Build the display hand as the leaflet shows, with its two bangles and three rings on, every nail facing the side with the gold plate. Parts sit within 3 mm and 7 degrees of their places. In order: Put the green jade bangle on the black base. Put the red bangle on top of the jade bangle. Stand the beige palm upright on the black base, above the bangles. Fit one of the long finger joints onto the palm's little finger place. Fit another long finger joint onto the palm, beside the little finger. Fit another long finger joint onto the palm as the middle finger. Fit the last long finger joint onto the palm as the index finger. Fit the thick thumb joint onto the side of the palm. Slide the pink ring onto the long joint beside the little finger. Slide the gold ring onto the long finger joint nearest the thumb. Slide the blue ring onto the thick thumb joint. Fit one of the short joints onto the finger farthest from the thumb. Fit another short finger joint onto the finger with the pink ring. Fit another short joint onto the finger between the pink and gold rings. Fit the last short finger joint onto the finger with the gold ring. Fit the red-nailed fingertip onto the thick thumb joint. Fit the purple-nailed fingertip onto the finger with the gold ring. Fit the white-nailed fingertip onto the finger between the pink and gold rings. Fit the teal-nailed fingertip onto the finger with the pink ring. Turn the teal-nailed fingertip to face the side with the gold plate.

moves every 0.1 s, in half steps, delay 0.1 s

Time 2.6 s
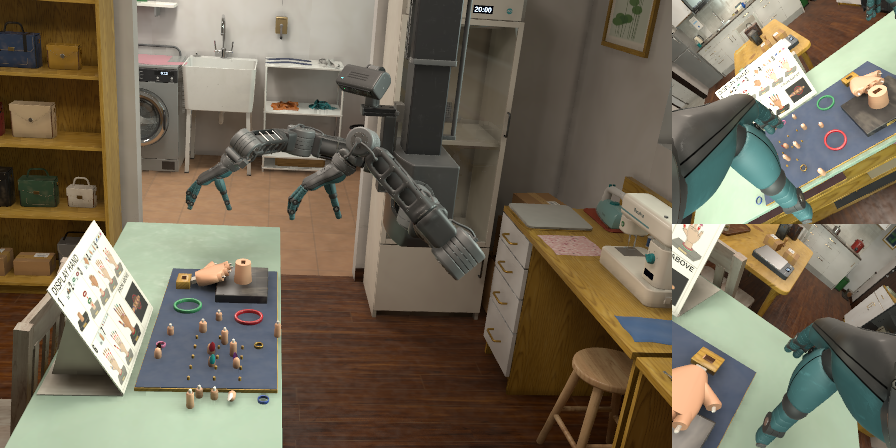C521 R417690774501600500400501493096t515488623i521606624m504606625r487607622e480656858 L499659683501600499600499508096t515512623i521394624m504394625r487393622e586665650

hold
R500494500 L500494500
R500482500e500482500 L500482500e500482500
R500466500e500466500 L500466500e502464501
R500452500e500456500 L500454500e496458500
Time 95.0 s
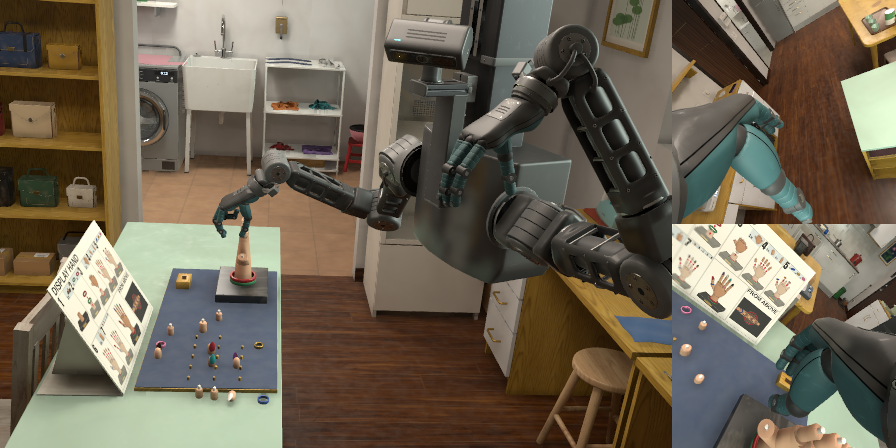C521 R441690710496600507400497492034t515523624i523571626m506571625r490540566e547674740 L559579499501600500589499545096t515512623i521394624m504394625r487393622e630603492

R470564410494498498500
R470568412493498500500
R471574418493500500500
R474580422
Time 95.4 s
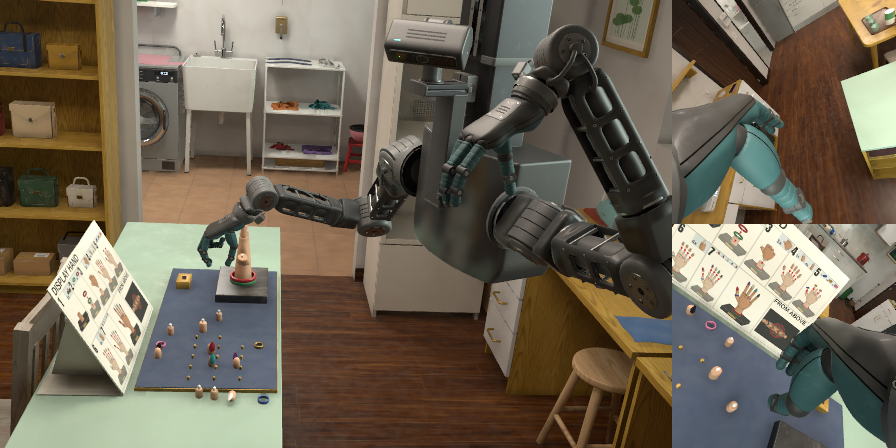C521 R434707689497600503400498492034t515523624i523571626m506571625r490540566e538678734 L559579499501600500589499545096t515512623i521394624m504394625r487393622e630603492

R475582427496500500500
R479584439496500500500
R484580454496498500500
R491564473
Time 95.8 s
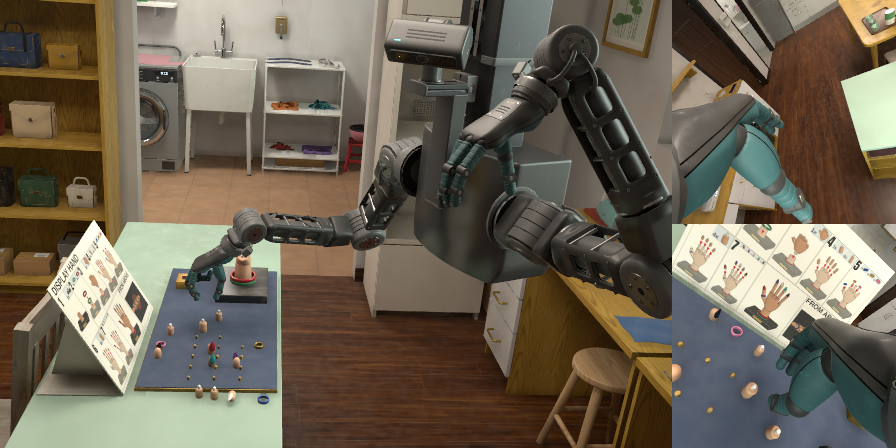C521 R431723678498600500400498492034t515523624i523571626m506571625r490540566e534684725 L559579499501600500589499545096t515512623i521394624m504394625r487393622e630603492

R496542488
R499522497
hold
hold
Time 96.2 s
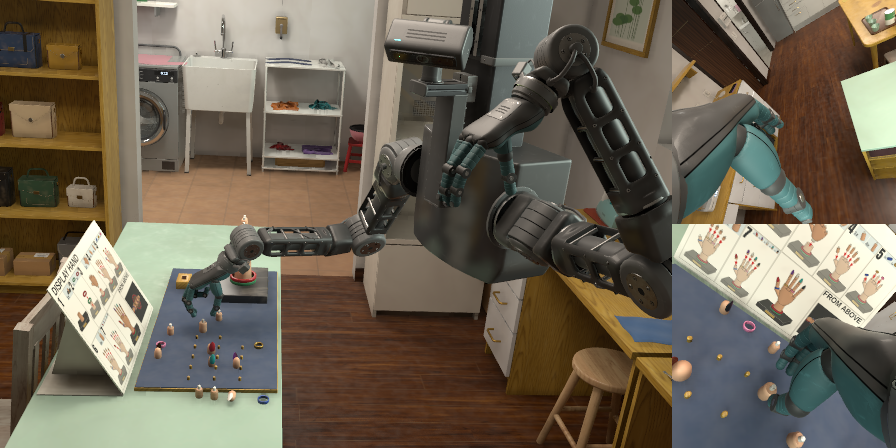C521 R430729676498600500400498491034t515523624i523571626m506571625r490540566e535686723 L559579499501600500589499545096t515512623i521394624m504394625r487393622e630603492

hold
R500512500
R500526500
R500532500
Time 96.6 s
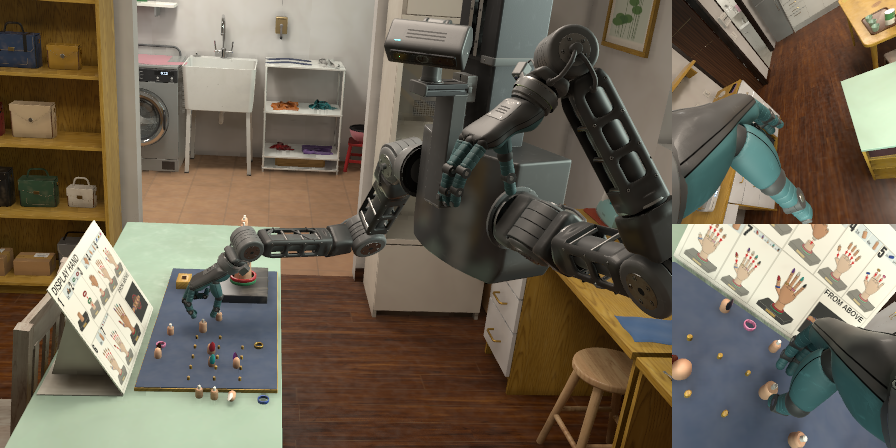C521 R430732676498600500400498491034t515523624i523571626m506571625r490540566e535686722 L559579499501600500589500545096t515512623i521394624m504394625r487393622e630603492

R500532500500502500500
R500526500
R500518500
R500508500
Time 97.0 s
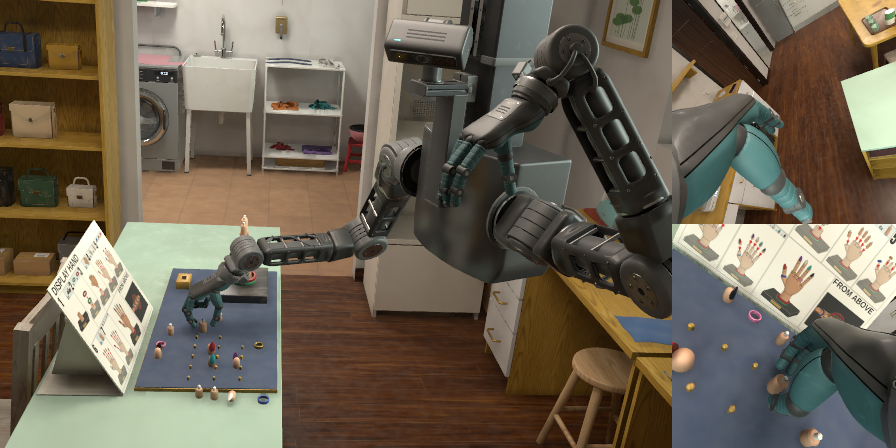C521 R430737676498600500400498492034t515523624i523571626m506571625r490540566e536687721 L559579499501600500589499545096t515512623i521394624m504394625r487393622e630603492

hold
hold
Rt500510500i500494500m500490500
hold
Rt500505500i500494500m500495500
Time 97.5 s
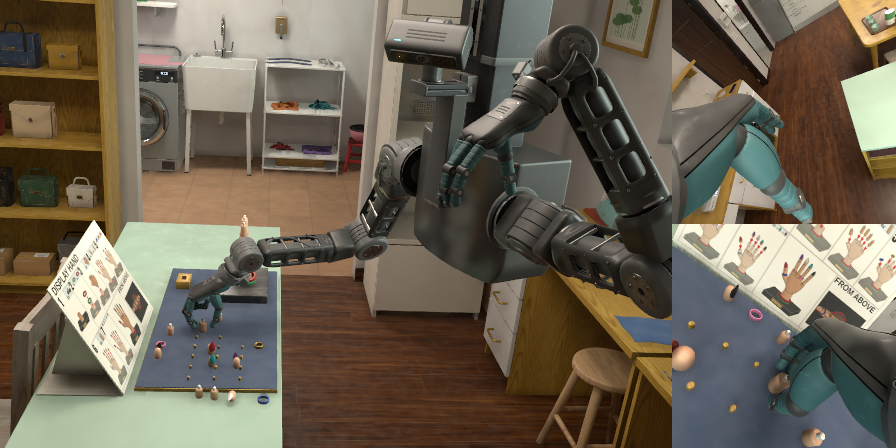C521 R430737676498600500400498492024t515528625i523568626m506566625r490540566e536687721 L559579499501600500589500545096t515512623i521394624m504394625r487393622e630603492

Rt500501500i500496500
Rt500503499i500497499m500498499r500500499
Rt500508498i500496499m500495499r500500497
R500494500
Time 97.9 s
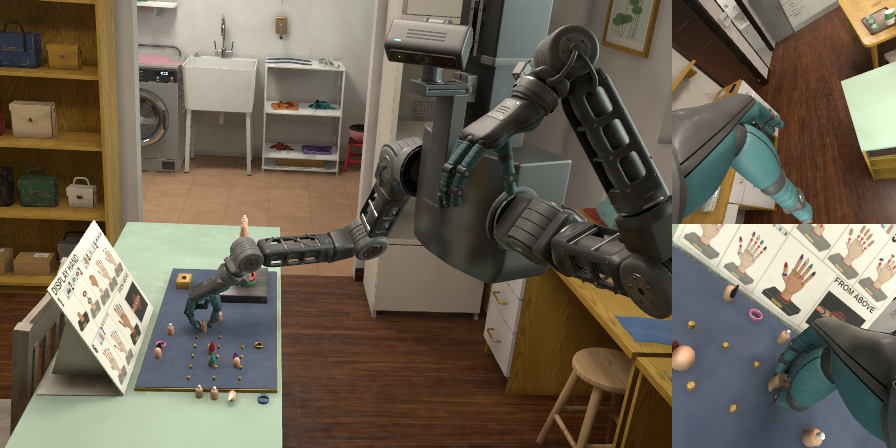C521 R430737676498600500400498492016t515531624i523563625m506563625r490540565e536687721 L559579499501600500589500545096t515512623i521394624m504394625r487393622e630603492

R500480500i500497499r500500497
R503458507503500499500t500507498i499496499m500495498r500500497
R506436516509500501500t501508498
R515420533515500502500r500500497
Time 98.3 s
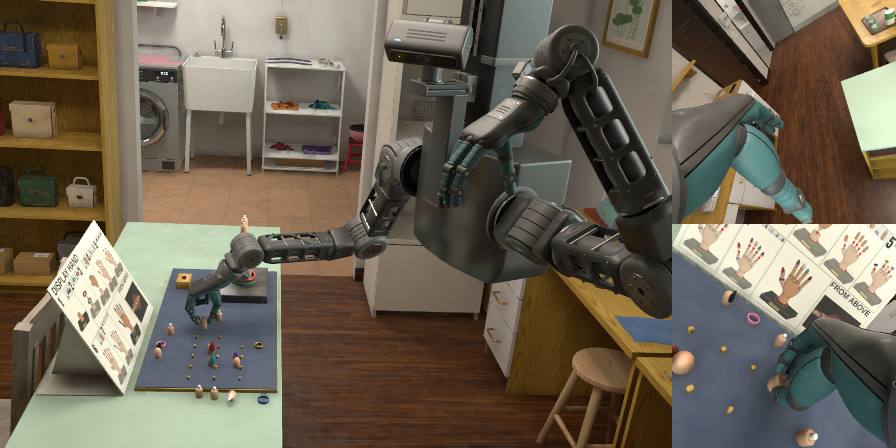C521 R431731677498600502400498492014t515532624i523562625m507561625r490541561e535686723 L559579499501600500589500545096t515512623i521394624m504394625r487393622e630603492

R528412553521500501500
R538414571526500500500t500509498i500496499r500501497
R540422582528500501500t500509497m499495498e524454560
R543432589528500501500r500501498
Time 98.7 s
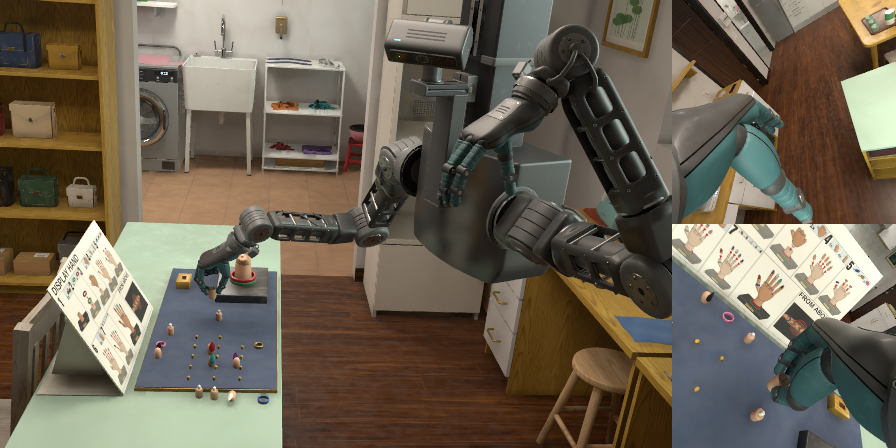C521 R437713690496598518400498492014t515533624i524562625m507561625r490541558e539678734 L559579499501600500589500545096t515512623i521394624m504394625r487393622e630603492

R546442595529502499500r500501499
R545454597526502500500t501508498r500501499
R542468595523500501500
R533488582519500500500i499495498r500501499
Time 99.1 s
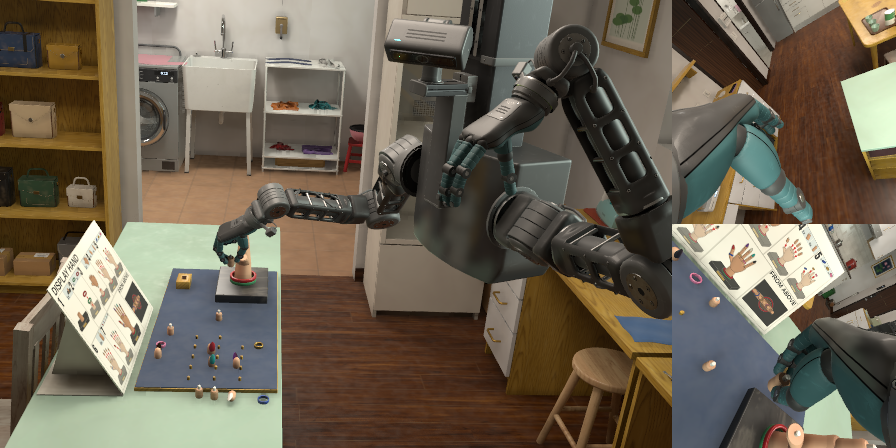C521 R446701711495593536400498492014t515533624i524562625m506561625r490542556e551670743 L559579499500600500589500545096t515512623i521394624m504394625r487393622e630603492

R520506558512502500500t500509497
R509512531507502500500i499496499
hold
R501502503
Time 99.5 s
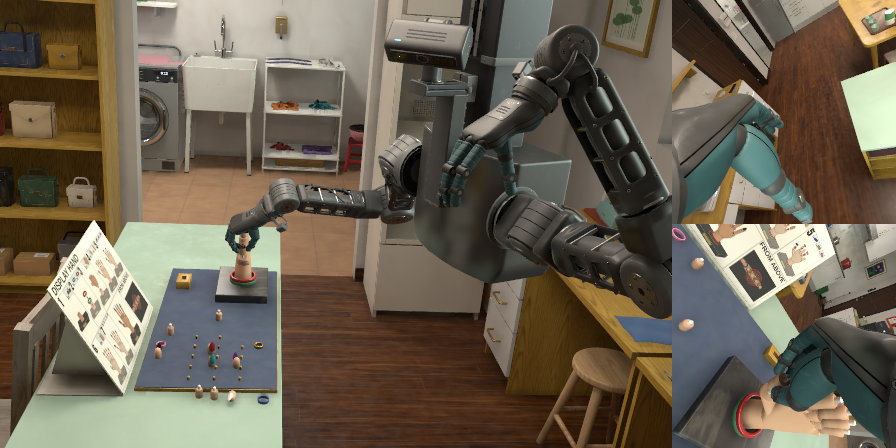C521 R450701722495590544400499492013t515533624i524562625m506561625r490543555e557669744 L559579499501600500589500545096t515512623i521394624m504394625r487393622e630603492

hold
hold
R502502501502498504500
R501504503503496507500
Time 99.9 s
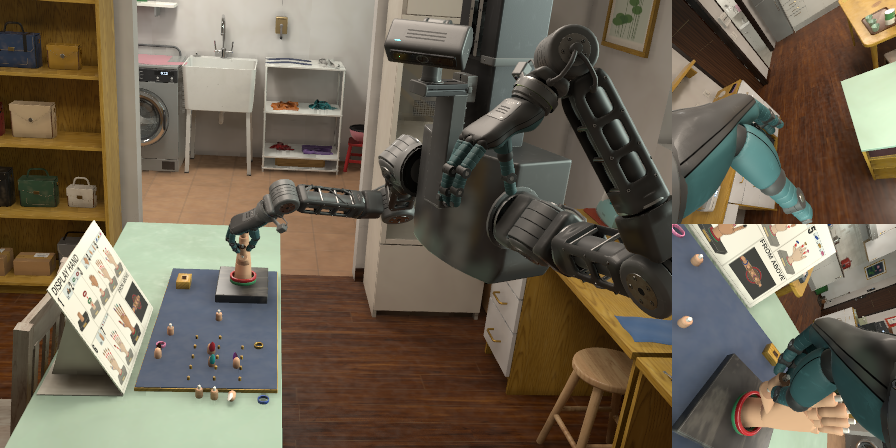C521 R450701723495590544400498492013t515533624i523562625m506561625r490543555e557669744 L559579499501600500589500545096t515512623i521394624m504394625r487393622e630603492

R501506503
R498504503
R498506503
R500508504
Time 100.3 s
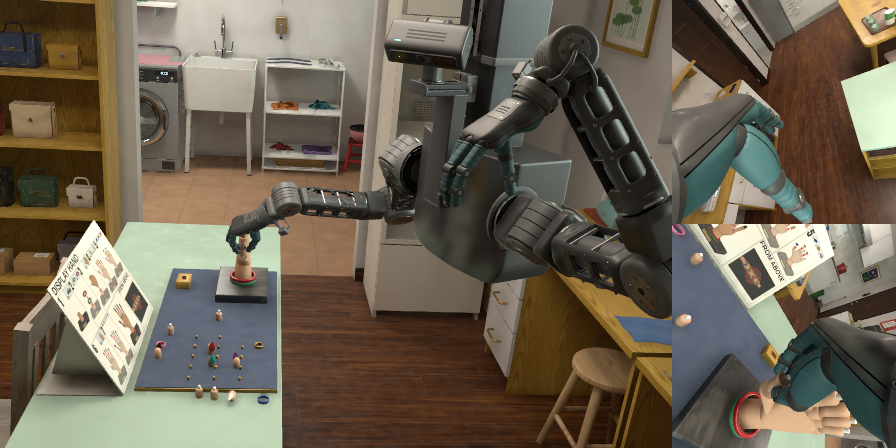C521 R450702723492589545401496491013t515533624i523562625m506561625r490543555e559669743 L559579499501600500589500545096t515512623i521394624m504394625r487393622e630603492

R502510504
R502512504
R500510504
R500508504
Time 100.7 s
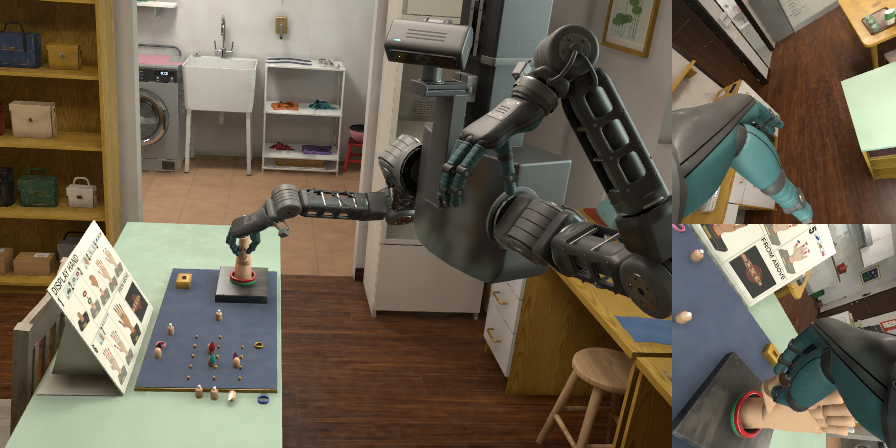C521 R450704724492589545401496491013t515533624i523562625m506561625r490543555e560669743 L559579499501600500589500545096t515512623i521394624m504394625r487393622e630603492

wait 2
Ri499495498m500495498
hold
Rt500507499i499496499m500496499
Rt500502500i500499500m500499500
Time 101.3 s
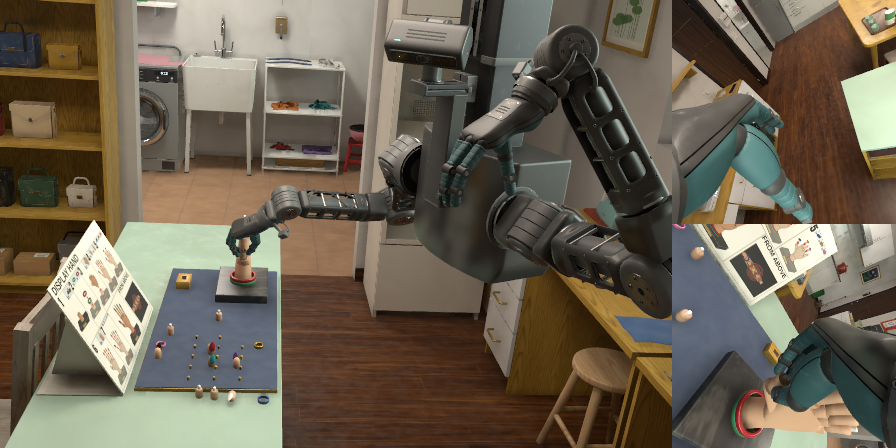C521 R450705724492589545401496491014t515532624i523562625m506561625r490543555e560669743 L559579499501600500589500545096t515512623i521394624m504394625r487393622e630603492

R501500498t500499500i500501500m500501500
Rt500497500i500503500m500503500
R501498498t500495500i500505500m500505500
R500492496t500492500i500508500m500510500r500498504
R500484493m500508500r500497506
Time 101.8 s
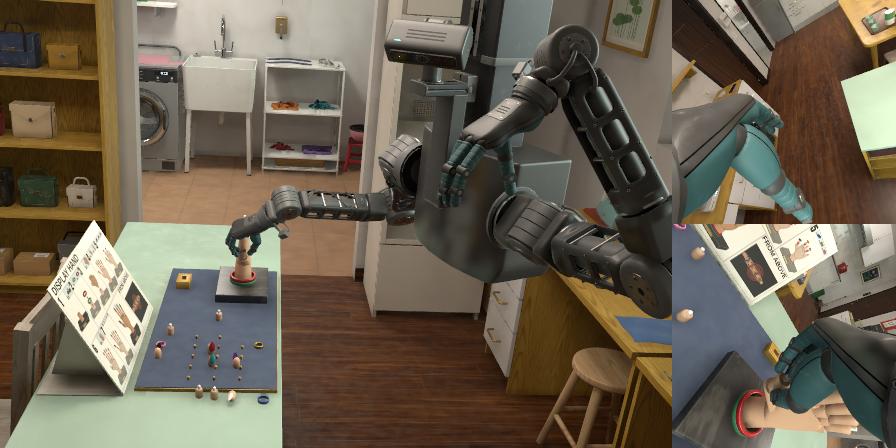C521 R450704724492589545401496491026t515527624i523567625m506567625r490543556e560669743 L559579499501600500589499545096t515512623i521394624m504394625r487393622e630603492

R500474488m500504500r500497507
R501466484r500499506e487492509
R501468484r500500504
R500474488
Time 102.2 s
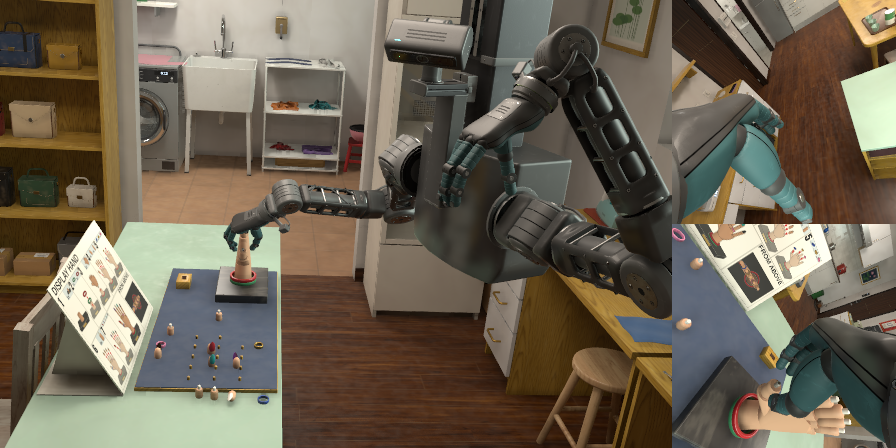C521 R450698721492589545401496490033t515523624i523571625m506571625r490540565e557668744 L559579499501600500589500545096t515512623i521394624m504394625r487393622e630603492

R502484494r500500501
Rr500500501
R500500500
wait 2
Rt500496501i500505501m500496498
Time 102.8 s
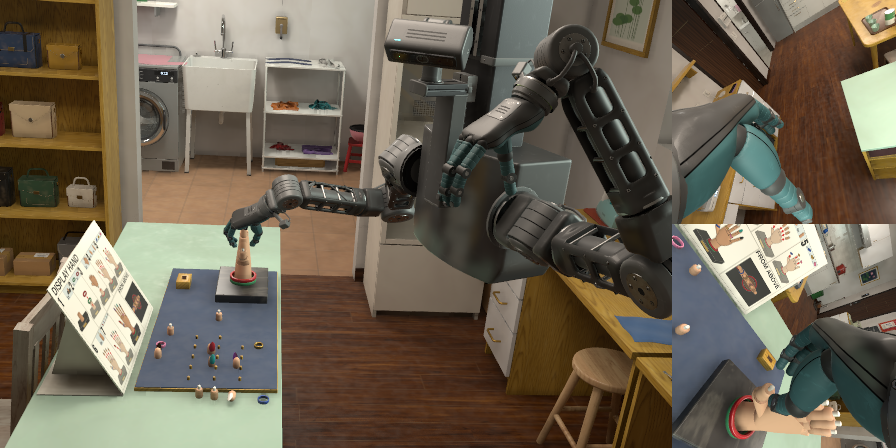C521 R450696720492589545401496491033t515523624i523571625m506571625r490540566e557668744 L559579499501600500589499545096t515512623i521394624m504394625r487393622e630603492

Rt500486502i498516502m499483487
Rt500476501i495524501m499474469
Rt500474499i495526498m500478461
Rt500479497i494518496m501491470
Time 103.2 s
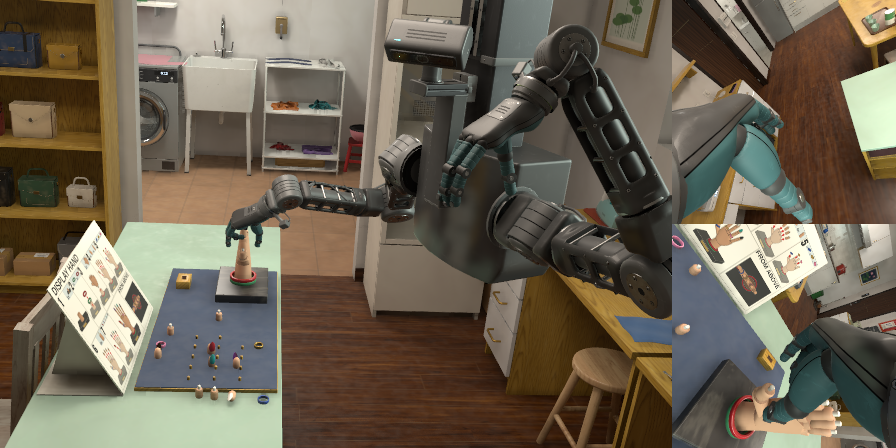C521 R450696720492589545401496491056t515500626i519597626m505545593r490540566e557668744 L559579499501600500589499545096t515512623i521394624m504394625r487393622e630603492

Rm501499482
hold
Rm500500496
hold
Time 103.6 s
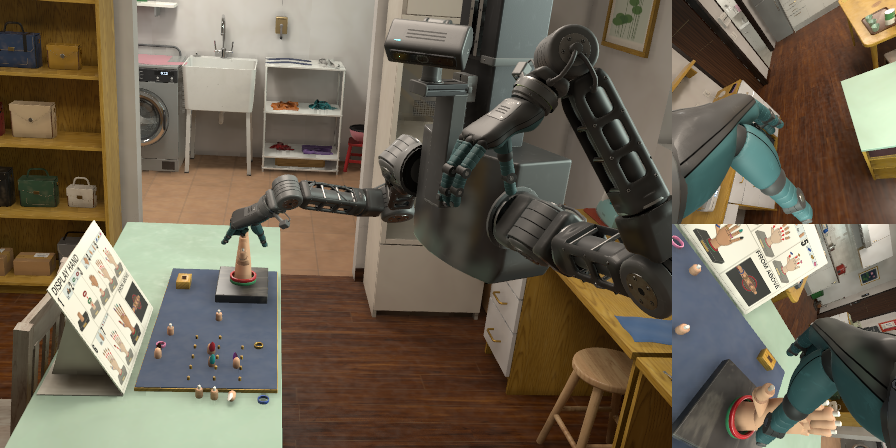C521 R450696720492589545401496491069t515488623i515602625m506543575r490540566e557668744 L559579499501600500589499545096t515512623i521394624m504394625r487393622e630603492

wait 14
R490492486497498501500t500515501i500490500
R479488470494496498500t500516500i500488500
R464496451489494495500t500513497i500490498
R457510437484492495500t500509492i500489487
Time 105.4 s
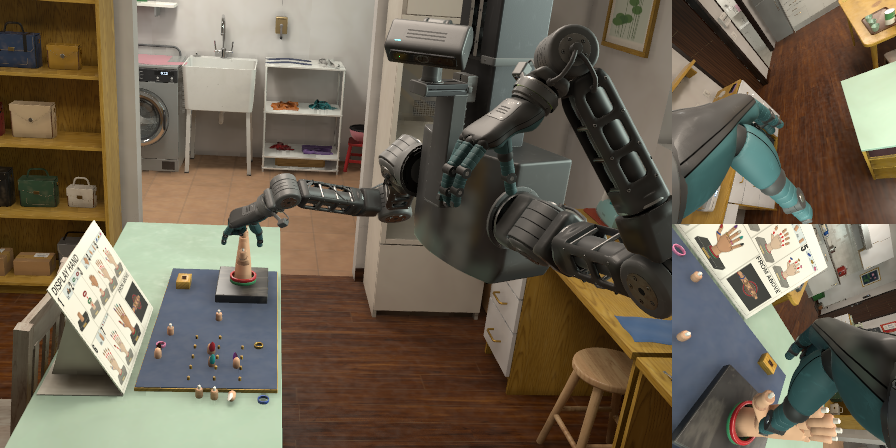C521 R446695714492591541401497488048t515504623i515590625m506543575r490540566e550669744 L559579499501600500589499545096t515512623i521394624m504394625r487393622e630603492

R453520432484490495500t501511485i501488483
R453524432483490494500t501510486i501490486e437502491
R455528433480490494500t501511491i501492494e442504487
R454530435478490493500t499501499i500499499m500500499r500500499
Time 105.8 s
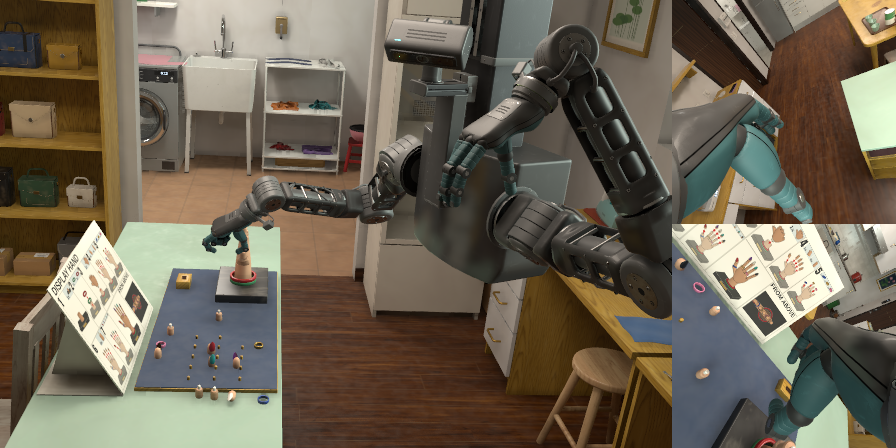C521 R436700699494596528402500481027t516517608i516575608m506543575r490540566e536670742 L559579499501600500589499545096t515512623i521394624m504394625r487393622e630603492

R455534436477488492500t500501499i500497500r500501500
R455534436475488494500t500500499r500501500
R456538439475488494500t501504498i501496499m500500499r500500499
R456540439477488492500t500501499i500499499m500500501r500499500
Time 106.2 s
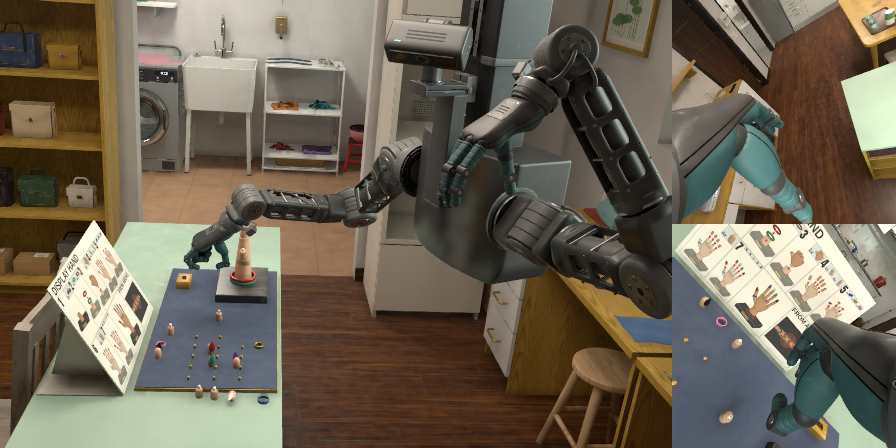C521 R428707686498599513403501474024t516519607i517572608m506543574r490541566e526673735 L559579499501600500589499545096t515512623i521394624m504394625r487393622e630603492

R456542439477488492500t500503499i500497499m500500499r500500499
R456542439477488495500t500499500i500499500m500500501r500500501
R459546441477488495500t500502500i500498500m500500499r500500499
R460550444478488493500t500501501i499502501m500500501r500500501
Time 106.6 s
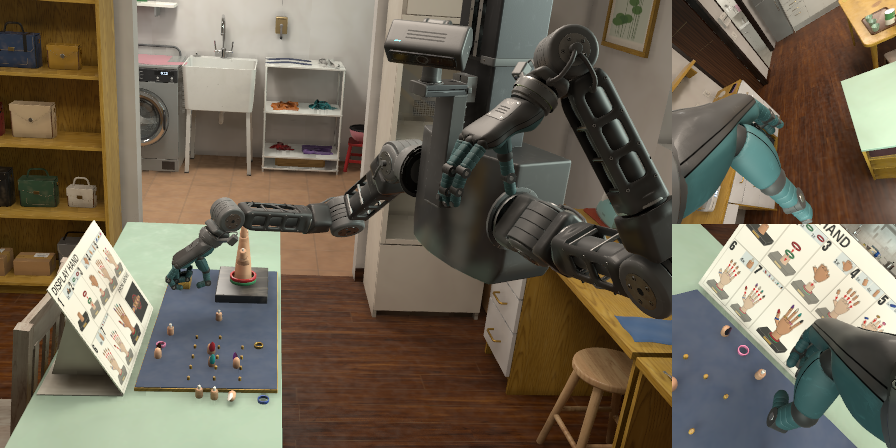C521 R418716672503600497406502465021t516521606i517570607m506543574r490540565e517677725 L559579499501600500589499545096t515512623i521394624m504394625r487393622e630603492

R459552445480490494500
R460556447482490495500i500502500
R467562451483492497500i500501500
R472564458484492495500
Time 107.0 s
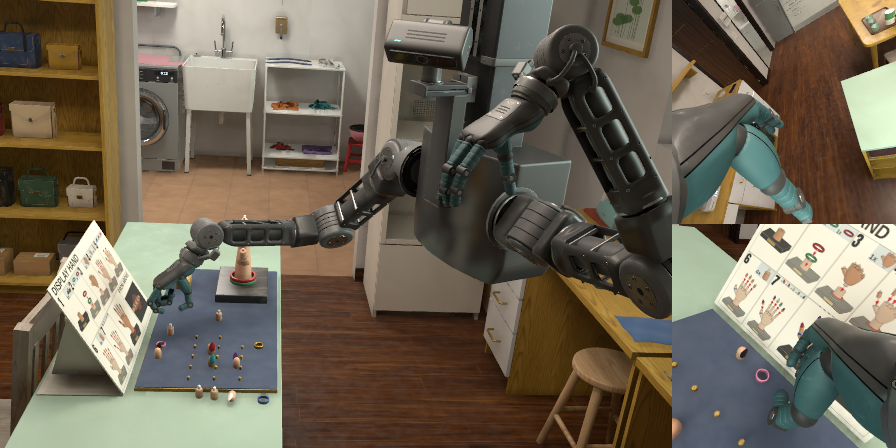C521 R410728660509598483409501458020t516522607i517572607m506543574r490541566e510680713 L559579499501600500589499545096t515512623i521394624m504394625r487393622e630603492

R481556474488494497500
R488542485493496500500
R498524496
R500508500498500499500
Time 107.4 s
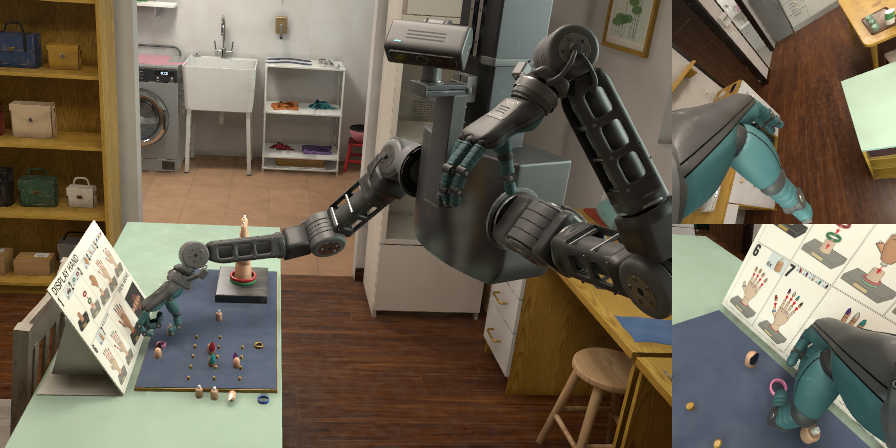C521 R407739654512596476411499454021t516522607i517572608m506543574r490541566e506681706 L559579499501600500589499545096t515512623i521394624m504394625r487393622e630603492

hold
hold
hold
hold
hold
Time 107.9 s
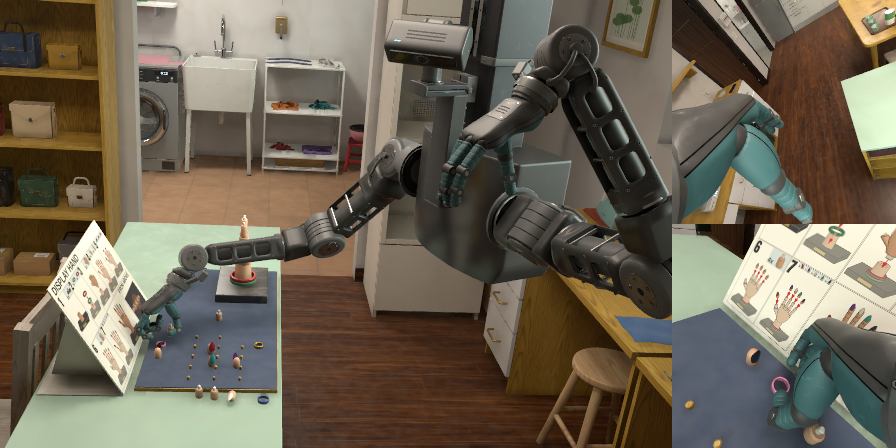C521 R407739655512596475411500454021t516522607i517572608m506543574r490541566e506681706 L559579499501600500589499545096t515512623i521394624m504394625r487393622e630603492

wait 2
R502514501
R501526503502502501500
R500526500
R501518498
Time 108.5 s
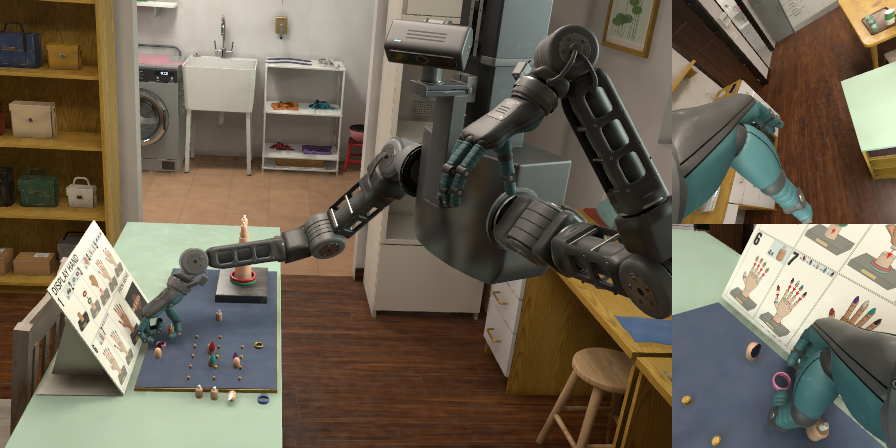C521 R407743655512596476411500455021t516522607i517572608m506543574r490541566e506682705 L559579499501600500589499545096t515512623i521394624m504394625r487393622e630604492

R500508500
hold
R500500500
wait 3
Rt501505499i501495500
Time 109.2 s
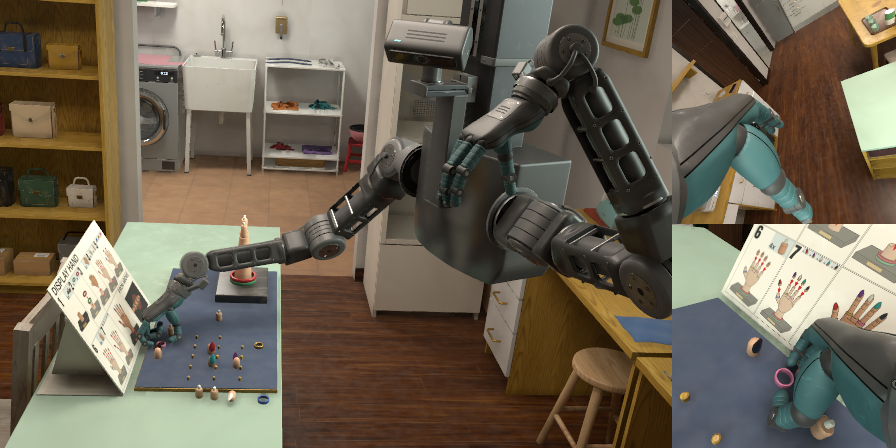C521 R407744655512596476411500455021t516522607i517572608m506543574r490541566e507682705 L559579499501600500589499545096t515512623i521394624m504394625r487393622e630604492

hold
Rt501504500i501495500
Ri500495500
Rt500501500i500495500
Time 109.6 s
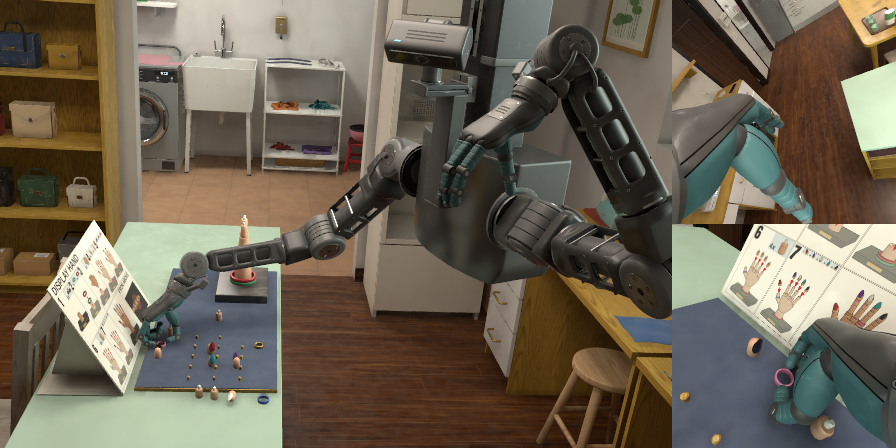C521 R407744655512596476411499455012t517527607i518565608m506543574r490541566e507682705 L559579499501600500589499545096t515512623i521394624m504394625r487393622e630603492

Rt500502500i500495500
Rt500503500i500495500
Rt500500499i500499500
Rt500501499i500498499m500500499r500500499
Rt500503498i501497497m500500497r500500497
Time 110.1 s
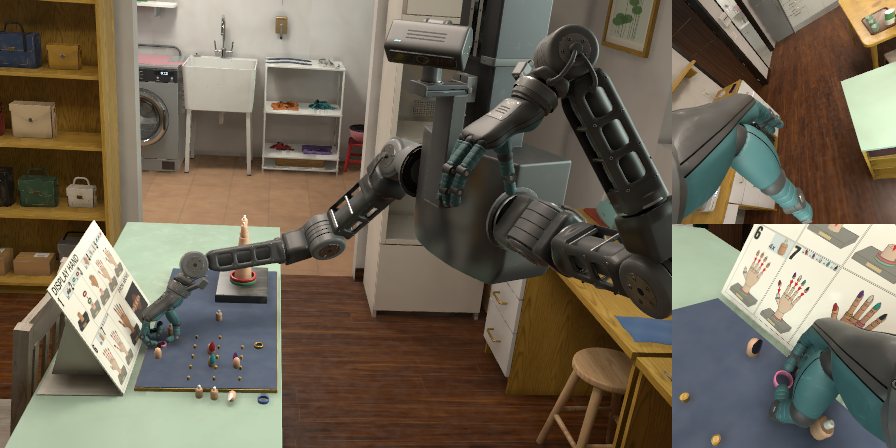C521 R407744655512596476411499455010t517528606i518563608m506543574r490541566e507682705 L559579499501600500589500545096t515512623i521394624m504394625r487393622e630603492

R500494500
R500482500t500503499i501495498m500500497r500500497
R500460500m500500497r500500497
R501436503500498500500m500500497
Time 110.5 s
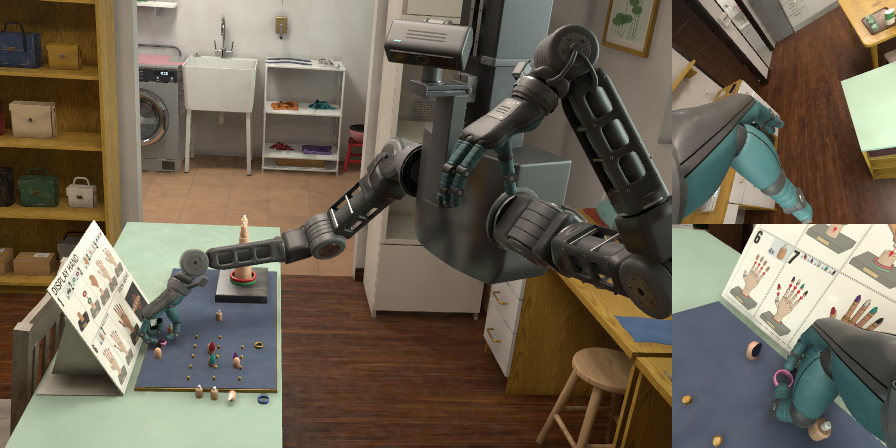C521 R407740655512596476411499455009t518529607i518563608m506543570r490541562e507681706 L559579499501600500589499545096t515512623i521394624m504394625r487393622e630604492

R506414516498496499500m500500497r500500497
R515400536498496499500t500502499i501496499m500500497r500501498
R524400555498494499500i501496498m500501498
R531408571498492499500i501495498r500501499
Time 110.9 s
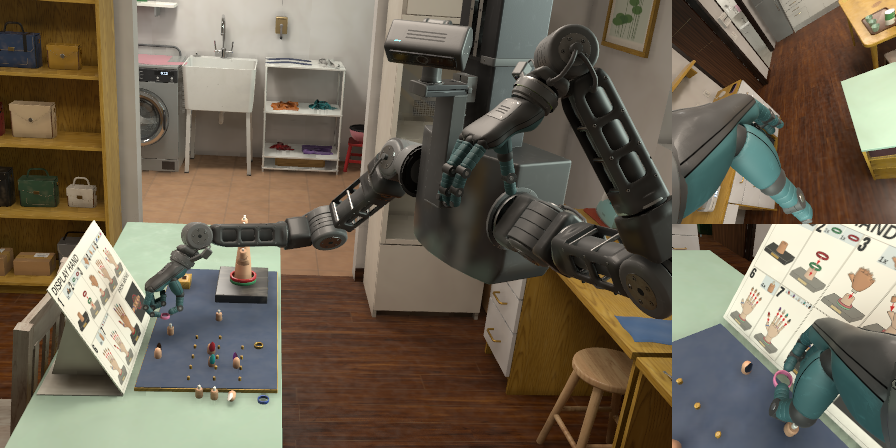C521 R411717664512596475412499452009t518529607i518563608m506544566r490541559e509677717 L559579499501600500589500545096t515512623i521394624m504394625r487393622e630604492

R534416581497492501500t500503498m500501499
R539424588496490500500i500495498r500501499
R541432592497490498500m500500499
R541436597497490498500r500500499e537474550
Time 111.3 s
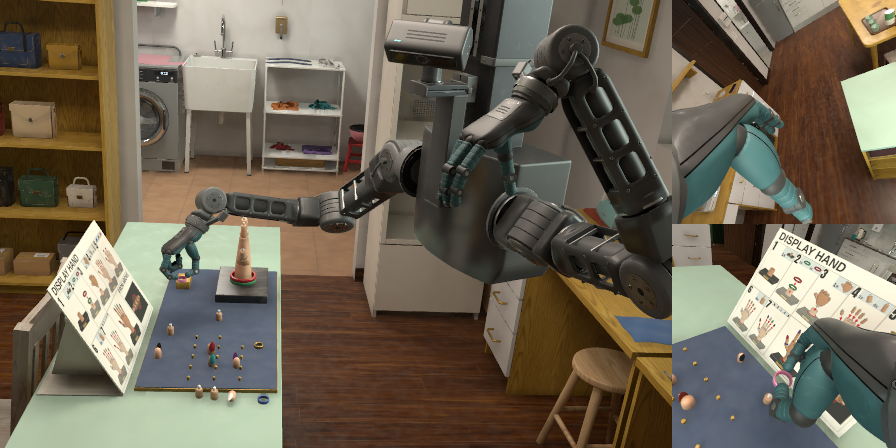C521 R418703680514596474415498447009t518529607i518563608m506545565r490543558e516671732 L559579499501600500589500545096t515512623i521394624m504394625r487393622e630604492

R543442601497490498500e538480541
R545446602496490500500
R545450604497490501500
R544456606498490499500
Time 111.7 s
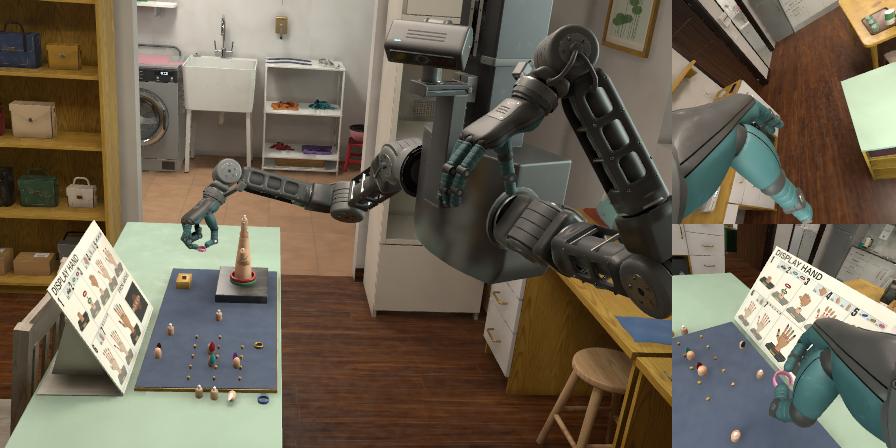C521 R428689704515595473420496440009t518529607i518563608m506544565r490542557e524667740 L559579499500600500589500545096t515512623i521394624m504394625r487393622e630603492

R545460609497490498500
R545464612497490498500
R547470613498492499500
R547478613498492499500
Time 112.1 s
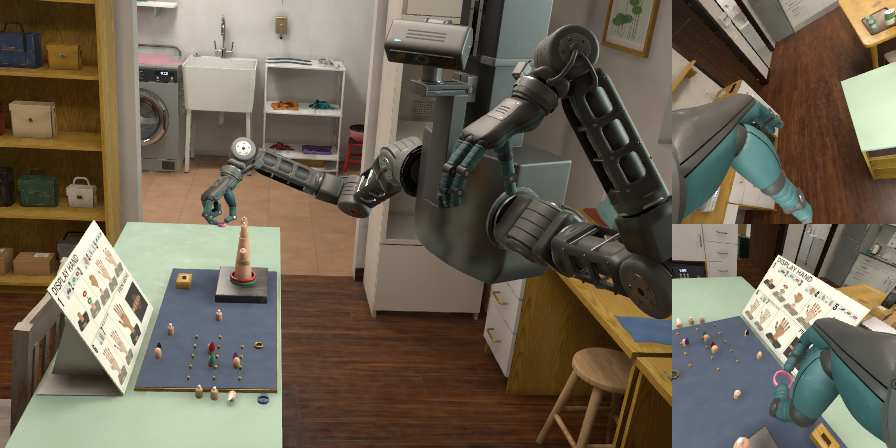C521 R437682725517595472423495436009t518529607i518563608m506544565r490542557e530664744 L559579499500600500589500545096t515512623i521394624m504394625r487393622e630603492

R547490608498492499500
R545504602498494499500
R537520580498494499500
R522532547
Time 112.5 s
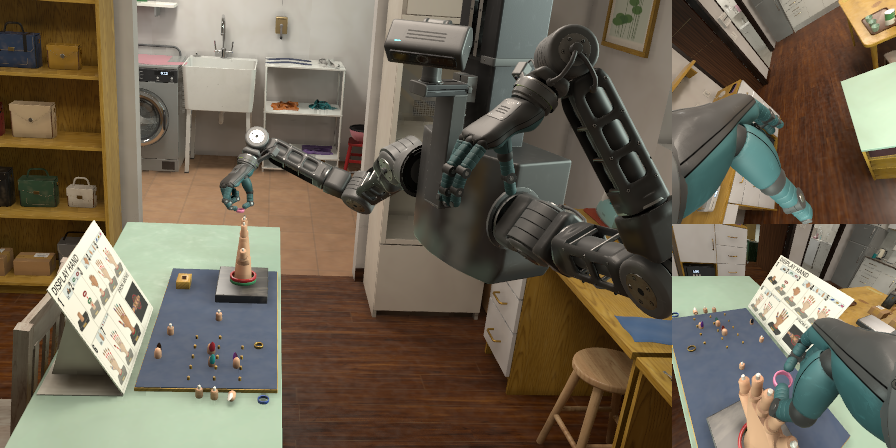C521 R446682746518594472427494432009t518529607i518563608m506544565r490542557e532662746 L559579499501600500589500545096t515512623i521394624m504394625r487393622e630603492

R509530520
Rt500501499i501496498
Rm500500501r500500501
R499502502m500500502r500499502
